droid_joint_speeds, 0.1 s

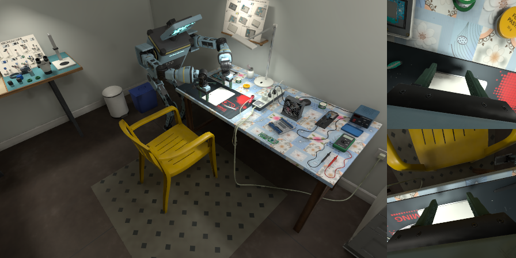R joints 123 13 -90 59 89 -89 -46, 652 -101 41, 0 0 -100, -100 -3 0, 70. L joints 129 19 -103 65 92 -89 -42, 642 177 37, -2 18 -98, 100 4 -1, 69. Torso joints 279. Base. Camera 1783 -1052 1035, -60 44 -66, 63 77 -6

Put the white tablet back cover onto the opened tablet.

[0.00, -0.01, 0.00, -0.02, 0.00, 0.00, -0.01, 0.36, -0.01, -0.01, 0.00, -0.02, 0.00, 0.00, -0.01, 0.37, -0.001, 0.000, 0.000, 0.00]
